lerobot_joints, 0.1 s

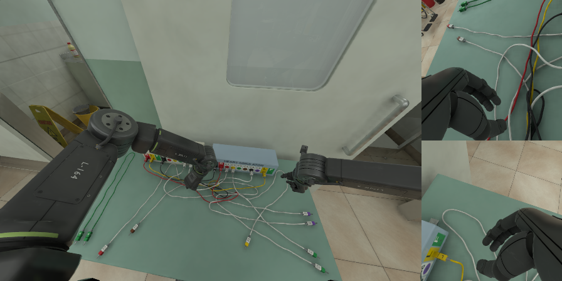R joints 101 71 -129 127 -126 70 4, 433 -311 172, 48 35 -80, -22 -84 -50, 19, tips 13 23 104, 20 55 106, 5 55 105, -8 34 55, -18 33 50. L joints 91 9 -128 89 -88 74 24, 458 74 94, 27 -16 -95, 51 -82 28, 19, tips 12 -23 104, 20 -55 106, 5 -55 105, -8 -34 55, -18 -33 50. Torso joints 802. Base. Camera 135 -2 695, 70 0 -71, 1 -100 0
{"right_j1.pos": 101.2, "right_j2.pos": 70.7, "right_j3.pos": -129.1, "right_j4.pos": 126.9, "right_j5.pos": -126.0, "right_j6.pos": 69.9, "right_j7.pos": 3.6, "right_grip.pos": 24, "right_thumb_x.pos": 12.6, "right_thumb_y.pos": 23.2, "right_thumb_z.pos": 104.4, "right_index_x.pos": 20.1, "right_index_y.pos": 54.9, "right_index_z.pos": 105.7, "right_middle_x.pos": 5.3, "right_middle_y.pos": 55.1, "right_middle_z.pos": 105.3, "right_ring_x.pos": -8.5, "right_ring_y.pos": 34.2, "right_ring_z.pos": 55.4, "right_little_x.pos": -17.6, "right_little_y.pos": 33.0, "right_little_z.pos": 49.9, "left_j1.pos": 90.6, "left_j2.pos": 9.4, "left_j3.pos": -128.1, "left_j4.pos": 89.4, "left_j5.pos": -87.5, "left_j6.pos": 74.0, "left_j7.pos": 24.4, "left_grip.pos": 24, "left_thumb_x.pos": 12.1, "left_thumb_y.pos": -23.2, "left_thumb_z.pos": 104.4, "left_index_x.pos": 19.9, "left_index_y.pos": -54.9, "left_index_z.pos": 105.6, "left_middle_x.pos": 5.1, "left_middle_y.pos": -55.0, "left_middle_z.pos": 105.2, "left_ring_x.pos": -8.5, "left_ring_y.pos": -33.8, "left_ring_z.pos": 55.3, "left_little_x.pos": -17.7, "left_little_y.pos": -33.3, "left_little_z.pos": 49.6, "t1.pos": 802.2, "forward.pos": 0.0, "left.pos": 0.0, "turn_left.pos": 0.0}

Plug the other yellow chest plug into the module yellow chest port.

{"right_j1.pos": 101.2, "right_j2.pos": 70.7, "right_j3.pos": -129.1, "right_j4.pos": 126.9, "right_j5.pos": -126.0, "right_j6.pos": 69.9, "right_j7.pos": 3.6, "right_grip.pos": 24, "right_thumb_x.pos": 12.0, "right_thumb_y.pos": 22.7, "right_thumb_z.pos": 104.4, "right_index_x.pos": 20.1, "right_index_y.pos": 54.8, "right_index_z.pos": 105.8, "right_middle_x.pos": 5.6, "right_middle_y.pos": 55.7, "right_middle_z.pos": 105.1, "right_ring_x.pos": -8.5, "right_ring_y.pos": 34.2, "right_ring_z.pos": 55.4, "right_little_x.pos": -18.2, "right_little_y.pos": 33.1, "right_little_z.pos": 49.1, "left_j1.pos": 88.4, "left_j2.pos": 7.8, "left_j3.pos": -124.9, "left_j4.pos": 88.4, "left_j5.pos": -82.8, "left_j6.pos": 73.8, "left_j7.pos": 35.6, "left_grip.pos": 24, "left_thumb_x.pos": 11.5, "left_thumb_y.pos": -23.1, "left_thumb_z.pos": 104.0, "left_index_x.pos": 19.9, "left_index_y.pos": -55.3, "left_index_z.pos": 105.2, "left_middle_x.pos": 5.2, "left_middle_y.pos": -54.9, "left_middle_z.pos": 105.2, "left_ring_x.pos": -8.4, "left_ring_y.pos": -34.1, "left_ring_z.pos": 55.2, "left_little_x.pos": -17.5, "left_little_y.pos": -33.3, "left_little_z.pos": 49.7, "t1.pos": 802.2, "forward.pos": 0.0, "left.pos": 0.0, "turn_left.pos": 0.0}
